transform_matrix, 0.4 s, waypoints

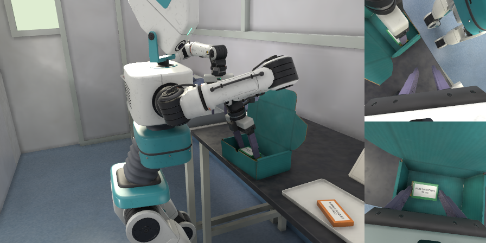R 393 -38 40, 32 5 -95, 16 -99 0, 92. L 340 148 164, 0 0 -100, -94 35 0, 44. Base. Camera -151 -1085 575, 24 92 -32, 96 -27 -5
right matrix: 0.934 0.164 0.317 0.393 0.156 -0.986 0.052 -0.038 0.322 0.001 -0.947 0.040; gripper: 0.092
left matrix: -0.347 -0.938 -0.001 0.340 -0.938 0.347 -0.001 0.148 0.001 0.001 -1.000 0.164; gripper: 0.044
base: 0.000 0.000 0.000

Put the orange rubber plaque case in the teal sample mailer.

right matrix: 0.939 0.164 0.302 0.393 0.157 -0.986 0.049 -0.038 0.306 0.001 -0.952 0.060; gripper: 0.095
left matrix: -0.347 -0.938 -0.001 0.340 -0.938 0.347 0.000 0.148 0.001 0.001 -1.000 0.165
